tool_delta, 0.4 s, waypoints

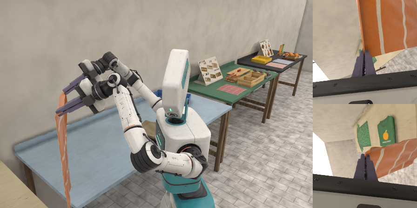R -404 460 1153, -71 46 -53, 49 87 10, 3. L -360 461 935, -87 49 0, 49 86 10, 3. Base. Camera 1880, 1 41 91, 100 -3 0

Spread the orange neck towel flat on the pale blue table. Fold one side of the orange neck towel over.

R501500499500500500497 L500500499500500500497 B509499353
